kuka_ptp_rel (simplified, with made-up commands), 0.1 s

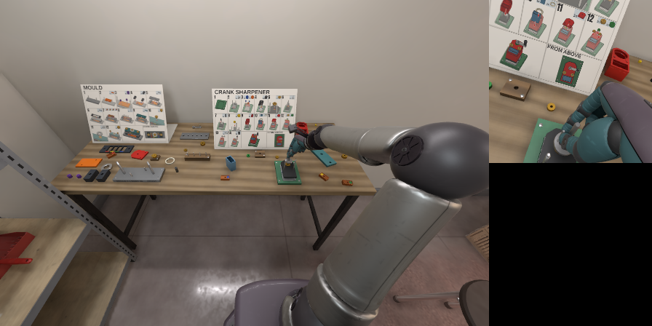R joints 37 29 30 97 15 22 -11, 617 -43 879, 4 34 -94, 99 -16 -1, 0, tips 15 40 124, 16 54 125, 7 44 67, -10 41 60, -21 40 55. Torso joints 529. Base. Head 0 45. Camera 24 153 1417, 71 0 -71, 0 -100 0

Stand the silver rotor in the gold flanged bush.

; hold
